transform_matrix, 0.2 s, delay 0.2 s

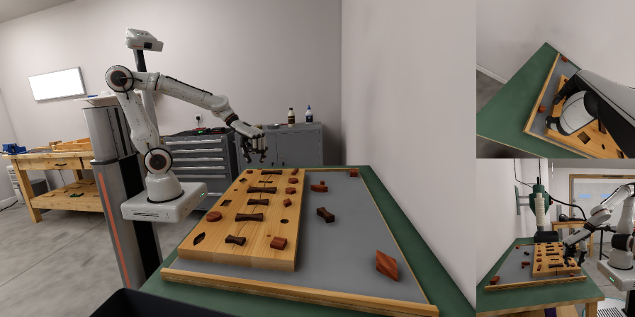R 459 164 86, 2 -1 -100, 100 -8 2, 21, tips 22 37 177, 21 97 178, 9 61 105, -14 57 94, -30 56 85. Base. Camera 727 -876 369, -31 92 -25, 95 29 -10
matrix: 0.079 0.997 0.023 0.459 0.997 -0.079 -0.010 0.164 -0.009 0.023 -1.000 0.086; gripper: 0.021; thumb: 0.022 0.037 0.177; index: 0.021 0.097 0.178; middle: 0.009 0.061 0.105; ring: -0.014 0.057 0.094; little: -0.030 0.056 0.085
base: 0.000 0.000 0.000

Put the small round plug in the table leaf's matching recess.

matrix: 0.002 0.999 0.050 0.471 1.000 -0.002 0.002 0.180 0.002 0.050 -0.999 0.065; thumb: 0.022 0.036 0.177; middle: 0.009 0.062 0.105; little: -0.030 0.056 0.084
